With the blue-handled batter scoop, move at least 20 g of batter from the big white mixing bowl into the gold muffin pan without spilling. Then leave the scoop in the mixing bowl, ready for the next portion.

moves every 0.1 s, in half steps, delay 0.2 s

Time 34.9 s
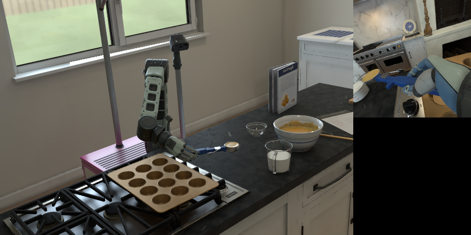C521 R504680632582554518523498403019t511520605i517552606m503552605r490546601l477547592e469624748

R417512462500518500500
R420510463498518501500
R428508467498516501500
R436504471497514500500
R448502477499514498500
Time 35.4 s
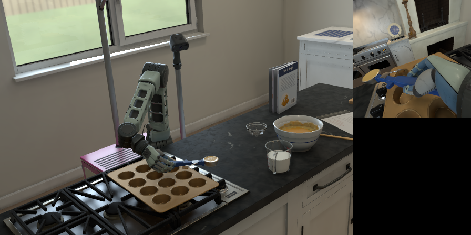C521 R481684620584555503505498400019t511520605i517552606m503552605r490546601l477547592e467627739

R458500481500512500500
R468498487500508500500
R476498491499504498500
R486498495500504497500
R493498500
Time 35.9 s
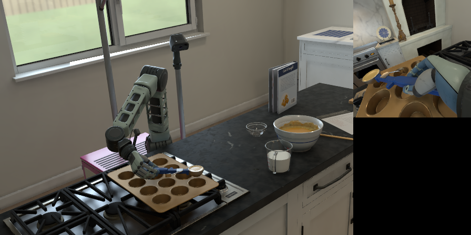C521 R467686613583555494494497400019t511520605i517552606m503552605r490546601l477547592e465629734

R498496501500500497500
hold
R500496503
hold
hold
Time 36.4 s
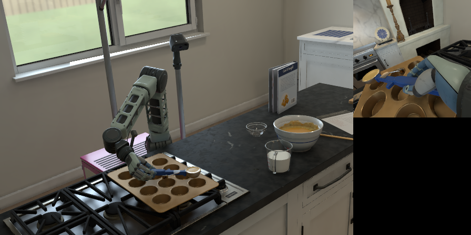C521 R465686612584554493493498400019t511520605i517552606m503552605r490546601l477547592e465630732

Rt503520495
hold
R502494503
hold
hold
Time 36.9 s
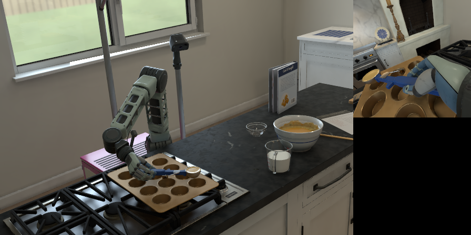C521 R465686612584554493493498400019t512520605i517552606m503552605r490546601l477547592e465630732

hold
hold
hold
hold
hold
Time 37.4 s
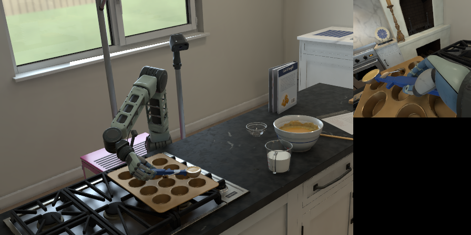C521 R466686612584554493493498400019t512520605i517552606m503552605r490546601l477547592e465630733

hold
R506482498498502514500
R511466492497502530500
R515454494496502535500
R514454499496502535500
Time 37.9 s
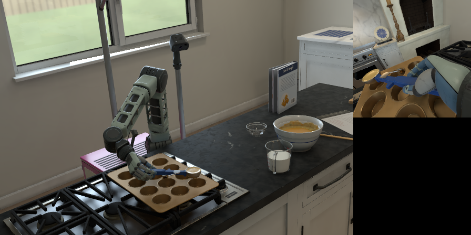C521 R466685611582557492492497400019t512520605i517552606m503552605r490546601l477547592e466629733

R515452504495500536500
R515450504493500538500
R519450506495500536500e523492528
R522452506495500536500
R530458507495500536500
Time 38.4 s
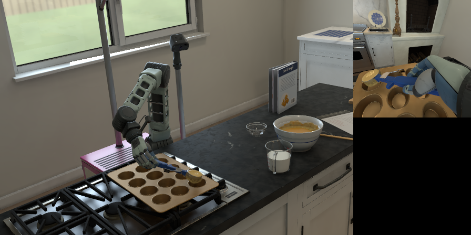C521 R469674610557581489494491401019t512520605i517552606m503552605r490546601l477547592e469626741

R533460508495500536500
R536458508493500538500
R536460508495500536500
R539464509495500536500
R542468509495500536500
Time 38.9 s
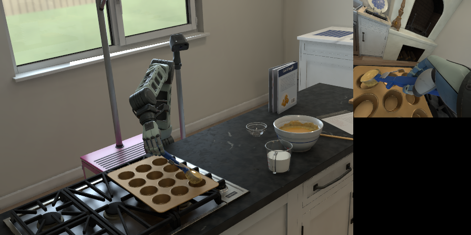C521 R476664611525595484498484401019t512520605i517552606m503552605r490546601l477547592e476625748

R544470509495500536500
R547476510493500538500
R550478510493500538500
R551478512495500536500
R550482510496500538500
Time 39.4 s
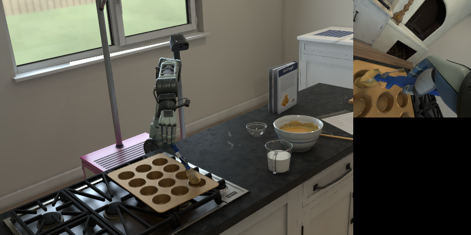C521 R487656613491597479505479402019t512520605i517551606m503552605r490546601l477547592e485625752

R550486510496500538500
R553490511493500538500e572522509
R553494511493500538500e576526511
R553498511495500536500e572528509
R549498509493500535500e566530508
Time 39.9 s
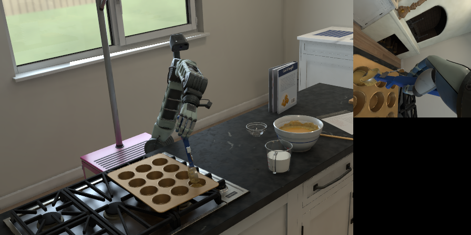C521 R500653614457587474513478403019t512520605i517551606m503552605r490546601l477547592e501630755

R540496507496500528500
R526496508497502520500
hold
R505498504500500503500
hold
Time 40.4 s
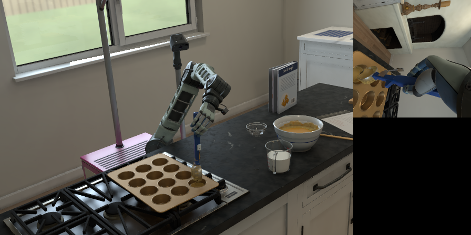C521 R511652616435570471519478404019t512520605i517551606m503552606r490546601l477547592e516636757

R498498501
hold
hold
hold
hold
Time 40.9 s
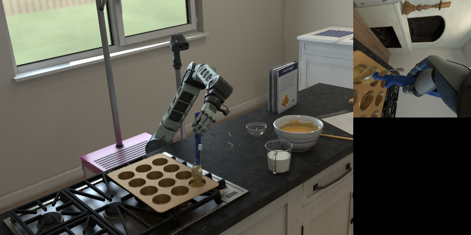C521 R511653616434569471519478404019t512520605i517551606m503552606r490547601l477547592e517637757

hold
R496498501
hold
R498498501
hold
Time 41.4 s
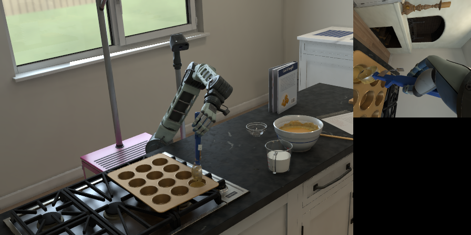C521 R511653616434569471519478404019t512520605i517551606m503552606r490547601l477547592e517637757

hold
hold
hold
R477496500502500486500
R455496496505500469500
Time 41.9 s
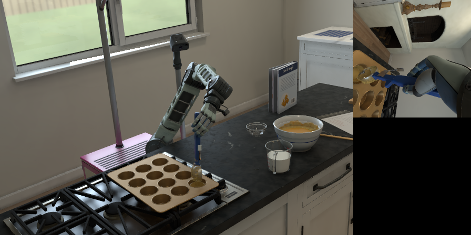C521 R511653616434569471519478404019t512520605i517551606m503552606r490547601l477547592e517637757

R442494493504500462500
R445496493504500462500
R446498495504500462500
R448500497504498462500
R448506497504498462500
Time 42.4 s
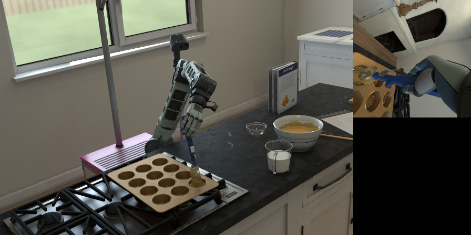C521 R501653614454585474513478403019t512520605i517551606m503552606r490546601l477547592e503630755

R446512495507500462500
R449514495507500462500
R452514496504500462500
R453514497504500462500
R453518497504500462500
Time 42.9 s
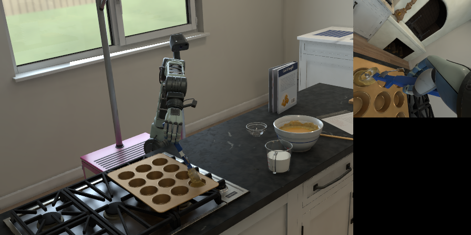C521 R488656612486597479506480402019t512520605i517551606m503552606r490546601l477547592e486626752

R455522496504500462500t503520494i500487495r500499500
R460528497505500464500
R463532497505500464500
R466532498504500462500
R466534498504500462500
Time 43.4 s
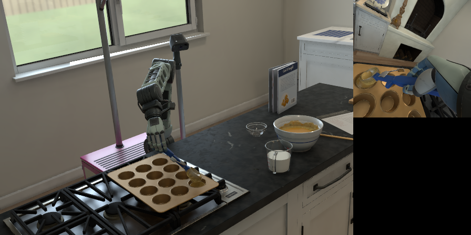C521 R477663611521596484499483401019t512520605i517552606m503552606r490546601l477547592e476625749

R469534498504500462500
R477534500504500462500
R484538502507500462500
R491540502507500462500
R495542504504500462500
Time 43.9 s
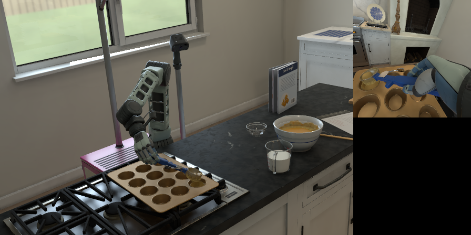C521 R470673610553584488494489401019t512520605i518552606m503552606r490546601l477547592e470626742

R495542504504500462500
R497542502505500464500e495514464
R498532501504500472500
R500520503503500480500
R498506504
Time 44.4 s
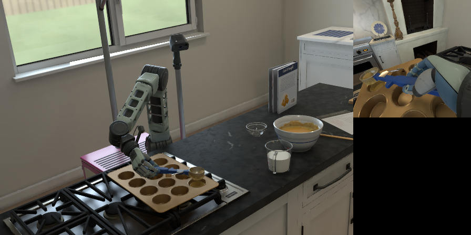C521 R469684610579561492491497400019t512520605i518552606m503552606r490546601l477547592e467629734

hold
hold
hold
R502496503
R504496505
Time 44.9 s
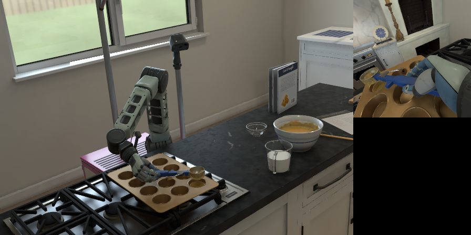C521 R469687610584554492491499400019t512520605i518552606m503552606r490546601l477547592e466630732

hold
R501494504
hold
hold
hold
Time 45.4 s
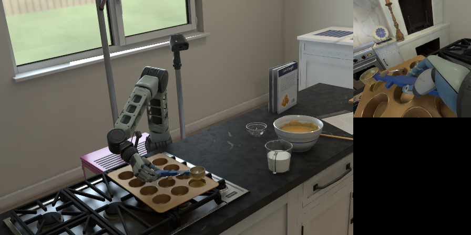C521 R469687610584554492491500400019t512520605i518552606m503552606r490546601l477547592e466630732

hold
hold
hold
hold
hold
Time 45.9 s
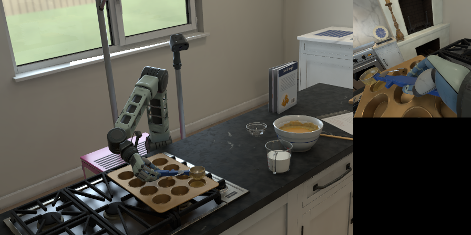C521 R469687610584554492491499400019t512520605i518552606m503552606r490546601l477547592e466630732

hold
hold
R500494503501500504500
R500494503502500509500
R500494503
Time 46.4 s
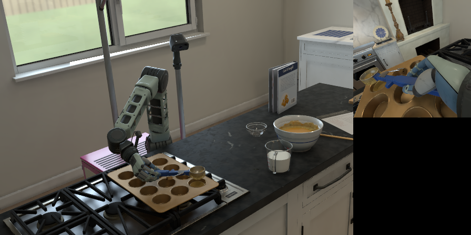C521 R469687610584554492491500400019t512520605i518552606m503552606r490546601l477547592e466630732

hold
R500496503500500500500
hold
hold
hold
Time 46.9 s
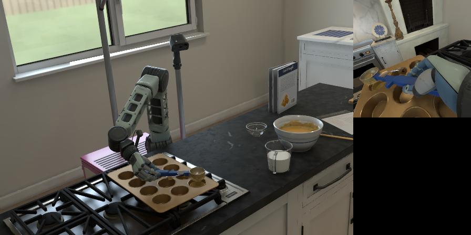C521 R469687610581558493491500400019t512520605i518552606m503552606r490546601l477547592e467630733

hold
hold
hold
hold
R511470502502492513500
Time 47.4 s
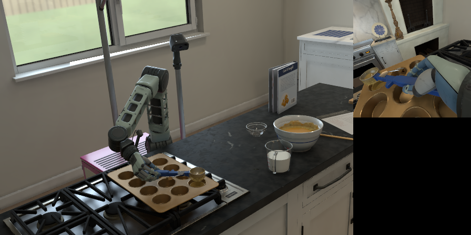C521 R469687610581558493491500400019t512520605i518552606m503552606r490546601l477547592e467630733

R526444501502484526500
R542436503500478527500
R554442509502474523500
R569452519500472517500
R581458525498470511500
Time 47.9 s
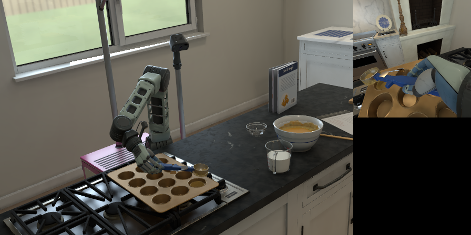C521 R474678610572569502502501400019t512520605i518552606m503552606r490546601l477547592e469629734

R591466532498470507500
R597472537498470507500
R598474542499470506500
R598476544498472504500
R596478546498476504500
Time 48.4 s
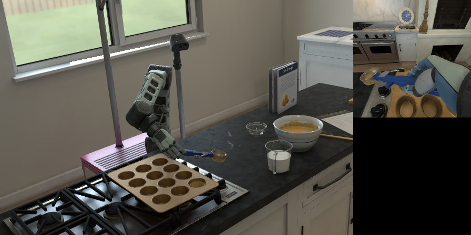C521 R497669617560577519529501404019t512520605i518552606m503552606r490546601l477547592e473629736

R599482549498476504500
R598486552500478503500e523496520
R598488554498480501500i500486495m500495498r500499500e524496522
R596490556498484501500
R592492556498486501500
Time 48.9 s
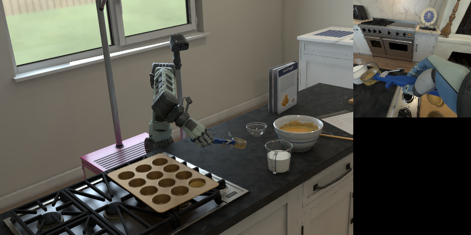C521 R523665630551580532551502414019t512520605i518552606m503552606r490546601l477547592e478627741

R591492559498486501500
R593494561498486501500
R594496562498486501500
R593496561498488501500
R594496562498488501500
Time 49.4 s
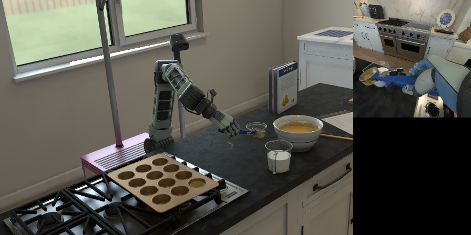C521 R549664646544582537563502422019t512520605i519551606m502552605r490545601l477547592e482626748

R593496561498488501500
R593494561498488501500
R593494561498488501500
R591496562500488500500
R591498562498486501500
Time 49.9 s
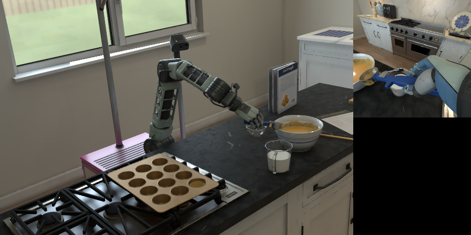C521 R575664662538583541571502430019t512520605i519551606m502552605r490545601l477547592e487626752

R587500557497488502500
R582504556495490504500
R572510553490492507500e538508514
R557520547486494511500
R544530542481496514500
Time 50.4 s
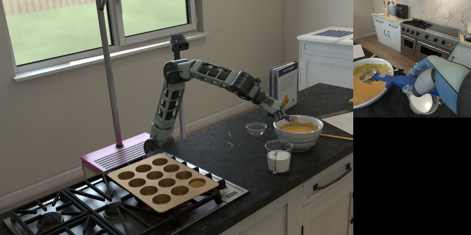C521 R599664678531585543579502439019t512520605i519551606m502552605r490545601l477547592e495628752

R532540536476498518500
R524546532476498518500
R519548528478500517500
R513544520482500513500
R510536517487500510500
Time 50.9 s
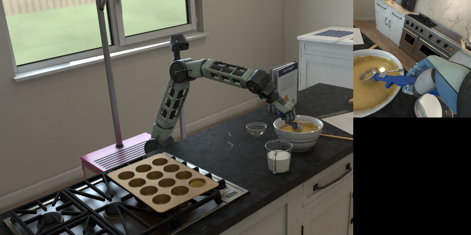C521 R611675688516595527581503441019t513520605i519551606m502552605r490545601l477547592e502629759

R506524511492500506500
R503512508495500504500
hold
hold
hold
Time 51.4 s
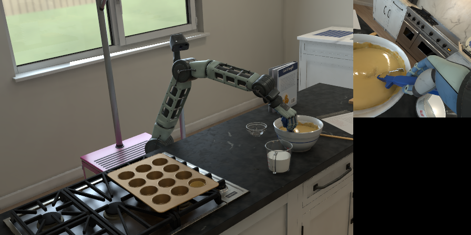C521 R613684692508598516580503441019t513520605i519551606m502552605r490545601l477547592e505630762

hold
hold
R496498501
Rm501494497r500499500
R497496500
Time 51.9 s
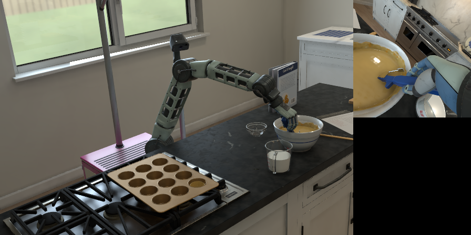C521 R613684692508598516580503441019t513520605i519551606m502552605r490545601l477547592e505630762

hold
hold
hold
Rt502516496i498488496m500495498
Rt501506499i499496499m500498500
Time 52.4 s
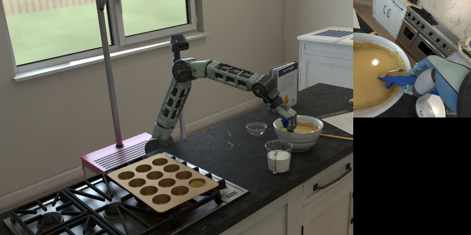C521 R613684691508598516580503441019t513520605i520551606m503552605r490544601l477547592e505630762

Rt500499500i500501500m500501500r500501500l500501500
Rt500498500i501502500m500502500r500502500l500502500
Rt500497500i501503500m500503500r500504500l500504500
Rt500496500i500504500m500504500r500505500l500505500
Rt500492500i499512500m500511500r500521501l500514500
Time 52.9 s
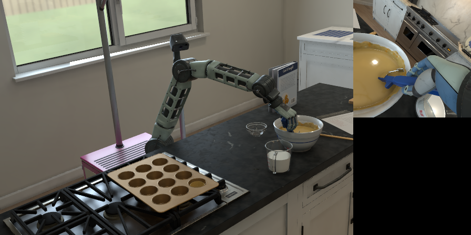C521 R613684691508598516580503441023t513518605i519553606m503553605r490544601l477548592e505630762

Rt500493499i499513499m500512499r499521500l500518500
Rt500496499i499510499m500509500r501516500
Ri499504499r500507499l500509500
Rt500501500i499501500r500502500
Rm501501500
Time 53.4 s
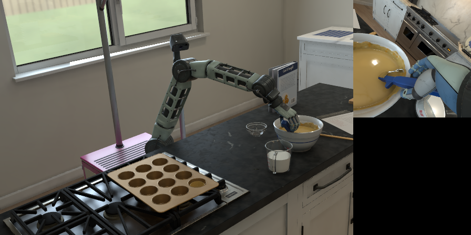C521 R613684691508598516580503441044t513510605i519567605m503566605r489567602l477566592e505630762

Rt500499500i499502500m501502500r500501500l501502500
R501486504
R503472508t500497500i500503500m500503500r500502500l500502500
R502462509
R500458507
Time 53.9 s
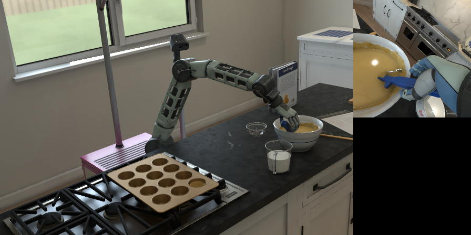C521 R613683692508598516580503441046t513510604i517569605m504569605r489569602l477571592e505630762

R494450505
R481444504t500497500i500502500m500503500r500503500l500503499
R460446507l501502500
R444454515i500503500r500503500l500503500
R427464522t500496500i500504500m500504500r500504500l500502499
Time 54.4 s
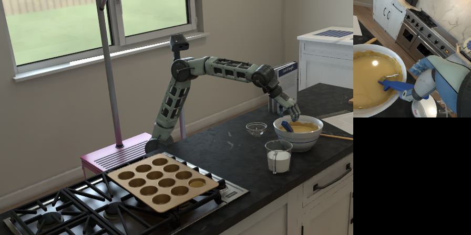C521 R612671693508598516580503441051t513508604i518571605m504571605r489571602l477573592e503629763

R413470527t500497500i500503500m500503500l500502499
R405472530t500494500i500505500m500506500r500506500l500506498
R411474531t500497500i500503500m500503500r500503500l500505498
R429478525t500496500i500504500m500504500r500504500l499506498
R452486516
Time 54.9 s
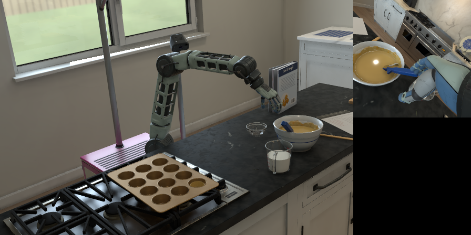C521 R592662698508598516580503441062t513502604i518576605m503577605r489577602l477575592e483622769

R474492509t500498500
hold
hold
hold
hold
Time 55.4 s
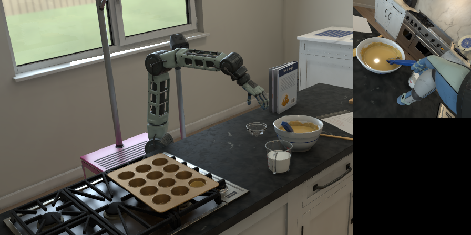C521 R580659702508598516580503441070t513498604i518580605m503580605r489581602l476581589e472620773

hold
R500498503
hold
hold
hold
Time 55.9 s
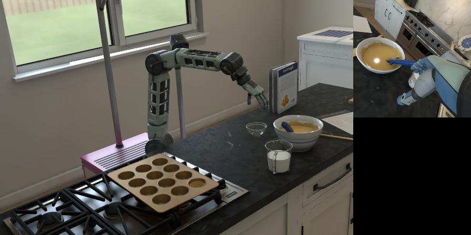C521 R580659702508598516580503441070t513498604i518580605m503580605r489581602l476581589e472620773

hold
hold
hold
hold
R500498503
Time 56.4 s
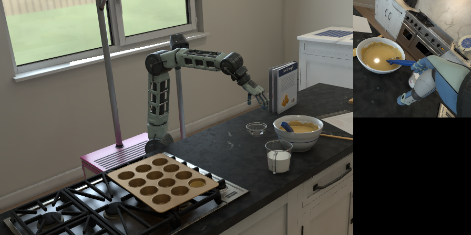C521 R581659702508598516580503441070t513498604i518580605m503580605r489581602l476581589e472620773

hold
hold
hold
hold
R498498501
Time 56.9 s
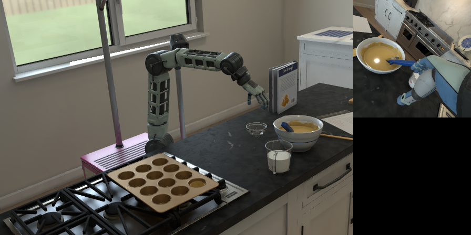C521 R581659702508598516580503441070t513498604i518580605m503580605r489581602l476581589e472620773

hold
hold
hold
hold
hold
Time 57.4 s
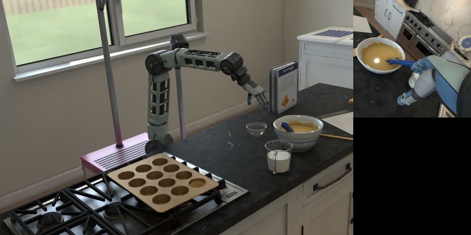C521 R581659702508598516580503441070t513498604i518580605m503580605r489581602l476581589e472620773

hold
hold
hold
hold
hold
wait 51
done
